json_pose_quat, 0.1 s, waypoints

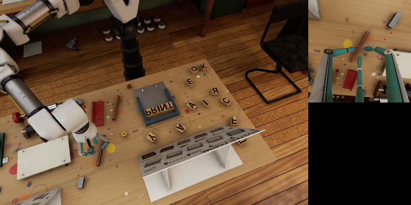R 429 -546 48, 0 0 -100, -73 -69 0, 34, tips 0 -24 200, 20 12 200, -20 11 200. Base. Camera 821 -553 839, -41 36 -84, 70 72 -3
{"arm": {"position": [0.429, -0.546, 0.048], "rotation": [0.001, -0.918, 0.396, 0.001], "gripper": 0.034, "thumb": [0.000, -0.024, 0.200], "index": [0.020, 0.012, 0.200], "middle": [-0.020, 0.011, 0.200]}, "base": [0.000, 0.000, 0.000]}

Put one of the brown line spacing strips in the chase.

{"arm": {"position": [0.429, -0.546, 0.033], "rotation": [0.005, -0.921, 0.390, 0.001], "thumb": [0.000, -0.023, 0.200], "index": [0.021, 0.012, 0.200], "middle": [-0.020, 0.012, 0.200]}}
